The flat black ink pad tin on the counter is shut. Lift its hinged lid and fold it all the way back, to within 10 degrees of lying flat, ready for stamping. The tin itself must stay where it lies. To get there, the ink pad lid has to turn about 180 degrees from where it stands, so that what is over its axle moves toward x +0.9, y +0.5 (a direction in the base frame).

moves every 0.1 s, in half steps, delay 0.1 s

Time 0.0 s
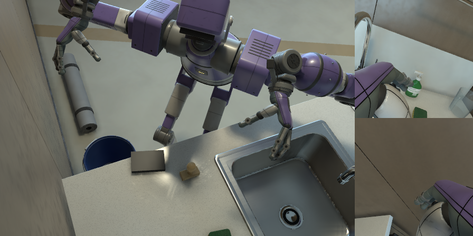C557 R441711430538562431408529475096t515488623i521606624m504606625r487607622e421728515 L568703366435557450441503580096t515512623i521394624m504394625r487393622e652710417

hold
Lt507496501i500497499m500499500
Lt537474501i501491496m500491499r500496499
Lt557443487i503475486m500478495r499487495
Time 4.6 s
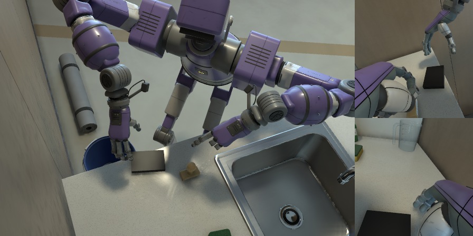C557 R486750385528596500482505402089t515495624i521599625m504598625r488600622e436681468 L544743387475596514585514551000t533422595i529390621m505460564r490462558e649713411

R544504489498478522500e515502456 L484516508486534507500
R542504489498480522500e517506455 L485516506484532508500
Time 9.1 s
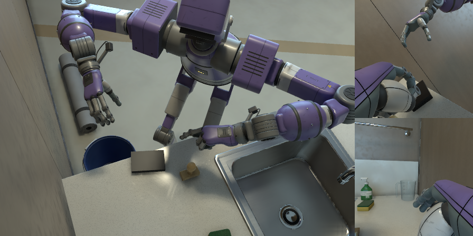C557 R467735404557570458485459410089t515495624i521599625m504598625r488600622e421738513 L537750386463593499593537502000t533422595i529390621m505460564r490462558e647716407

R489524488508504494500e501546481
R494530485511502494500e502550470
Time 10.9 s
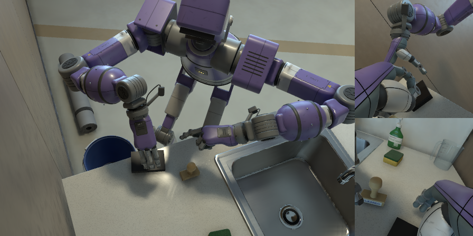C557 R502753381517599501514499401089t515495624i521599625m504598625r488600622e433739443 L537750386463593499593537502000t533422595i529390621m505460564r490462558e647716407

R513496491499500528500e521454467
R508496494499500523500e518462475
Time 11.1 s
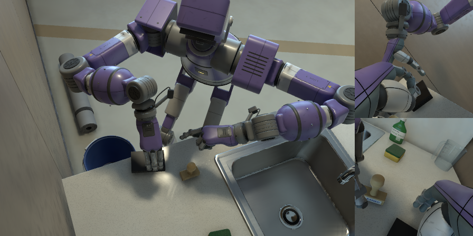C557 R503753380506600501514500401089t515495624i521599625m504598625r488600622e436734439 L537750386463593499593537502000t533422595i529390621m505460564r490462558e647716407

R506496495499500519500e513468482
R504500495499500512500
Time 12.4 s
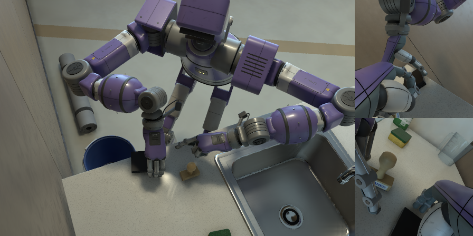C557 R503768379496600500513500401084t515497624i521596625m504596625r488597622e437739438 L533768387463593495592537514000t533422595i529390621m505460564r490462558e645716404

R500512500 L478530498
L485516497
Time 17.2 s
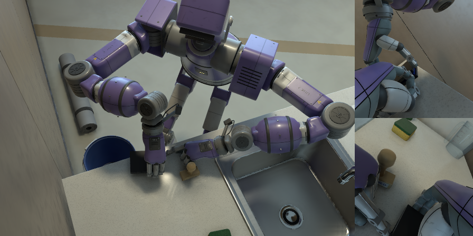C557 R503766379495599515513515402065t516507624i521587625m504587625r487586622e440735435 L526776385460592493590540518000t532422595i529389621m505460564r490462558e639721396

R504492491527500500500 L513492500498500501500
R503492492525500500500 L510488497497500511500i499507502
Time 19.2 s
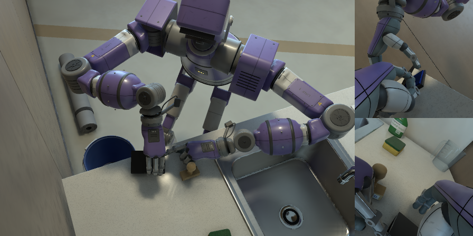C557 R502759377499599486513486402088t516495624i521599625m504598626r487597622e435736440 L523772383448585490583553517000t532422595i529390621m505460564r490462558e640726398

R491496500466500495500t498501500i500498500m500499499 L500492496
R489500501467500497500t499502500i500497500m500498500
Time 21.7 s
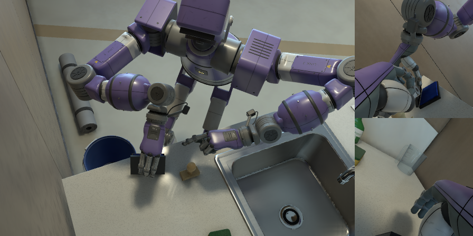C557 R500754369491596475481473406057t515511624i521583625m504583625r488583622e443738432 L540752384448585489583553516000t532422595i529390621m505460564r490462558e640682421

R502500486520528494500e532468470 L594460494e481434589
R500502482520528494500e529462474 L593470497e508478577
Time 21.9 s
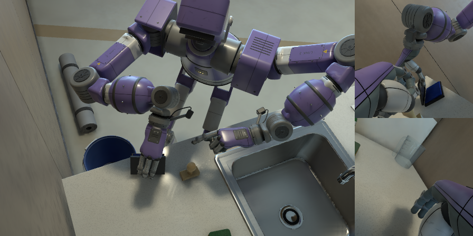C557 R500754368491598482471480406058t515511624i521583625m504583625r488583622e447734429 L550747383448585489583553516000t532422595i529390621m505460564r490462558e637674431

R501504481520528492500e528460476 L581482496e520502560
R500502482520530490500e526460480 L563488496e519510540
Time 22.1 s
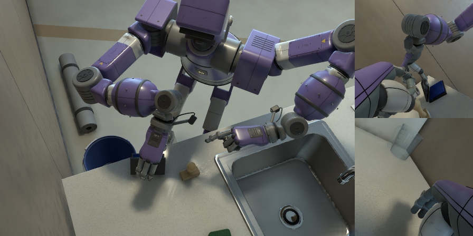C557 R500755366492599493459490409058t515511624i521583625m504583625r488583622e450730426 L561744382448584489583554516000t532422595i529390621m505460564r490462558e639674438

R498504483520530490500e527464482 L544494497e516510526
R498506483518526491500e522470486 L526498498e509506513
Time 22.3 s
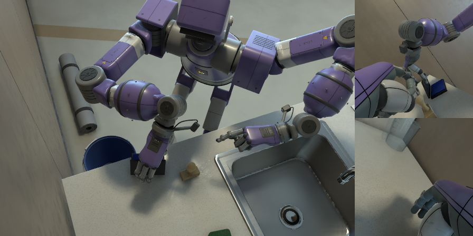C557 R500755364496600501448499414058t515511624i521583625m504583625r488583622e452726424 L566743382448585489583553516000t532422595i529390621m505460564r490462558e641675441

R500510478519514488500e518474491 L512500498e503504505
R499516471519504485500e512476494
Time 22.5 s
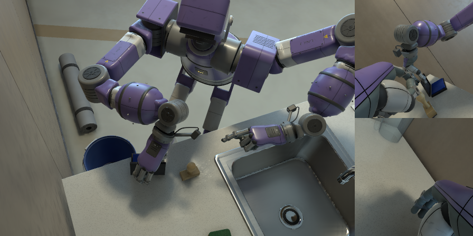C557 R500756363499600506443504418058t515511624i521583625m504583625r488583622e455724423 L568743382448585489583553516000t532422595i529390621m505460564r490462558e642676442

R498518465519500485500e518480491
R500520462519500485500e525484487
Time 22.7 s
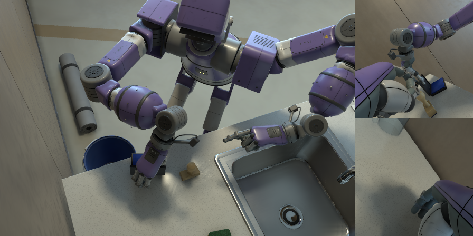C557 R500758360505599513443514419058t515511624i521583625m504583625r488583622e456721422 L568743382448585489583553516000t532422595i529390621m505460564r490462558e642676442

R502524465519500485500
R500526470516500487500
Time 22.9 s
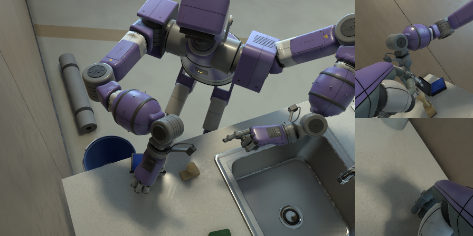C557 R501760356511597523444525421058t515511624i521583625m504583625r488583622e459721420 L568743382448585490583553516000t532422595i529390621m505460564r490462558e642675442

R500526478513500491500
R500522487510500493500
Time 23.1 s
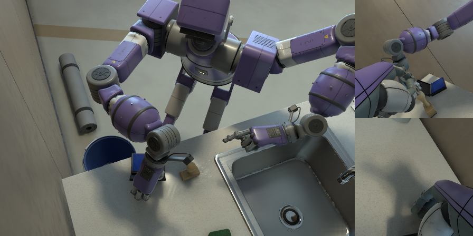C557 R501762354514595527445530422058t515511624i521583625m504583625r488583622e462722419 L568743382448585490583553516000t532422595i529390621m505460564r490462558e642675442

R500514491
R501506493
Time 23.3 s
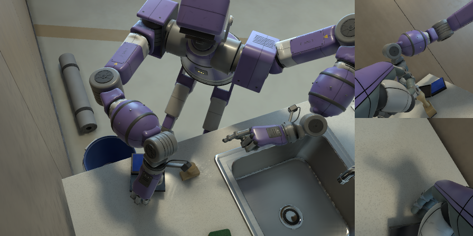C557 R501764353517594530446534423058t515511624i521583625m504583625r488583622e463723418 L568743382448585490583553516000t532422595i529390621m505460564r490462558e642675442

R501500488
R500498487500500500500
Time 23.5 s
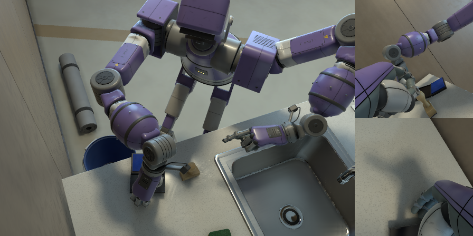C557 R501765352517594530446534423058t515511624i521583625m504583625r488583622e464723418 L568743382448585490583553516000t532422595i529390621m505460564r490462558e642675442

R499498489
hold
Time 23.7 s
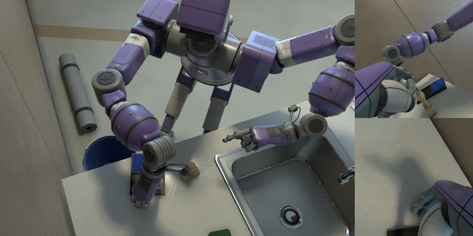C557 R501765350517594530446534423058t515511624i521583625m504583625r488583622e465723417 L568743382448585490583553516000t532422595i529390621m505460564r490462558e642675442

hold
R502494499498500501500r500501500
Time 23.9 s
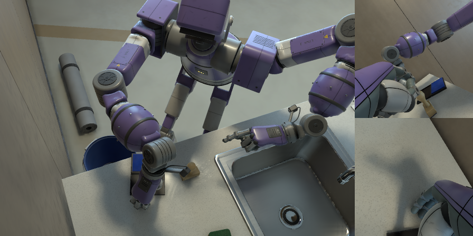C557 R501765350517594530446534423058t515511624i521583625m504583625r488583622e465723417 L568743382448585490583553516000t532422595i529390621m505460564r490462558e642675442

R501468497494500505500t500494500i500506500m500506500r500506500
R504438498489500513500t500489500i500512500m500511500r500512500
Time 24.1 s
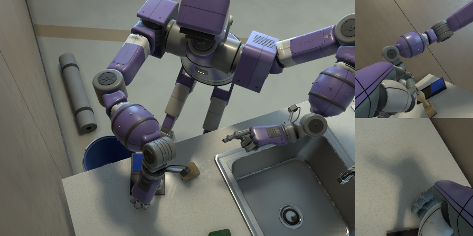C557 R501764350516594529446533423058t515510624i521583625m504584625r488584622e465722417 L568743382448585490583553516000t532422595i529390621m505460564r490462558e642675442

R504418503482500518500t500486500i500514500m500514500r500514500
R503412510479500520500e498440510
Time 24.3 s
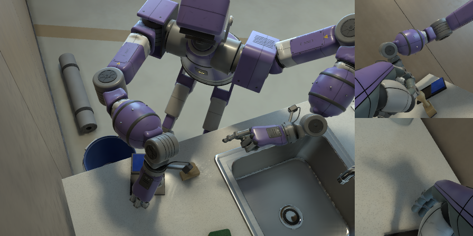C557 R501756350511596525444526421074t515503624i521592626m504592625r488593622e466717418 L568743382448585490583553516000t532422595i529390621m505460564r490462558e642675442

R503408523476500524500e491430518
R502414538475500526500e485422528
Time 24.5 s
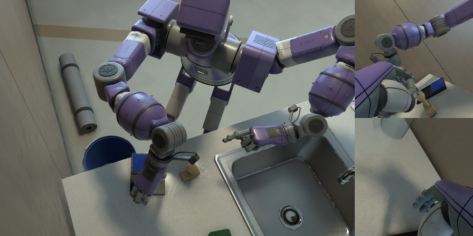C557 R501747350503599516443515419087t515496624i521598625m504598625r488599622e465710420 L568743382448585490583553516000t532422595i529390621m505460564r490462558e642676442

R502420551474498527500e481416537
R500430561476498524500e480426540
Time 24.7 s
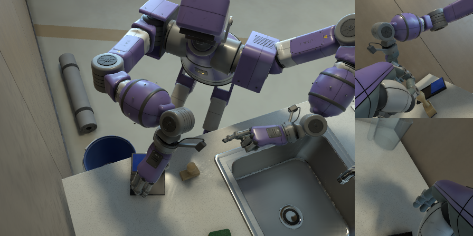C557 R501738355493600506442501419089t515495624i521599625m504599625r488599622e463701423 L568743382448585490583553516000t532422595i529390621m505460564r490462558e642676442

R498446557481500519500e484450531
R499464546485500515500e489470522
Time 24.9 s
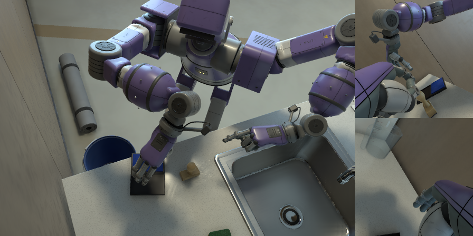C557 R501730361485599497443489418089t515495624i521599625m504599625r488599622e461695427 L568743382448585490583553516000t532422595i529390621m505460564r490462558e642676442

R500482525493500508500
hold
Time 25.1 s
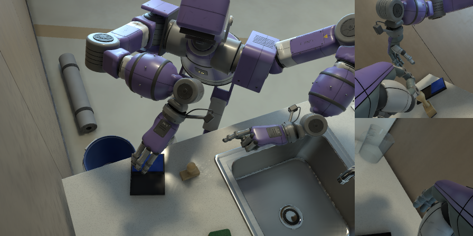C557 R500727365480598492444482419089t515495624i521599625m504599625r488599622e460693429 L568743382448585490583553516000t532422595i529390621m505460564r490462558e642676442

hold
hold
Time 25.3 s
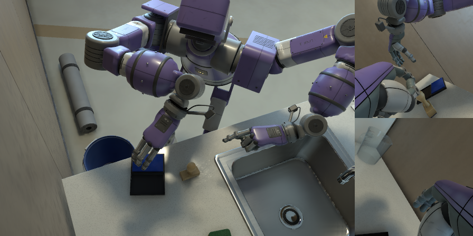C557 R500727365480598492444482419089t515495624i521599625m504599625r488599622e460693429 L568743382448585490583553516000t532422595i529390621m505460564r490462558e642676442

hold
hold
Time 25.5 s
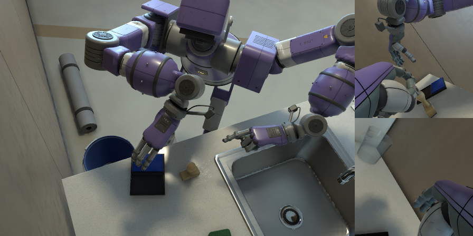C557 R500727365480598493444482419089t515495624i521599625m504599625r488599622e460693429 L568743382448585490583553516000t532422595i529390621m505460564r490462558e642676442

hold
hold
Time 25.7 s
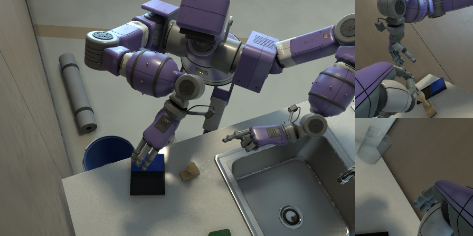C557 R500727365480598493444482419089t515495624i521599625m504599625r488599622e460693429 L568743382448585490583553516000t532422595i529390621m505460564r490462558e642676442

hold
hold
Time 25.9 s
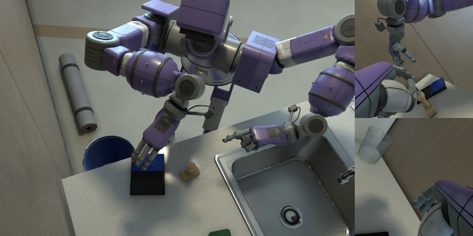C557 R500727365480598493444482419089t515495624i521599625m504599625r488599622e460693429 L568743382448585490583553516000t532422595i529390621m505460564r490462558e642676442

hold
hold
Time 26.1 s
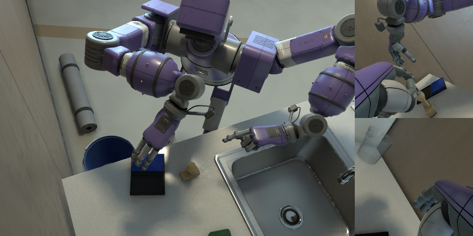C557 R500727365480598493444482419089t515495624i521599625m504599625r488599622e460693429 L568743382448585490583553516000t532422595i529390621m505460564r490462558e642676442

done
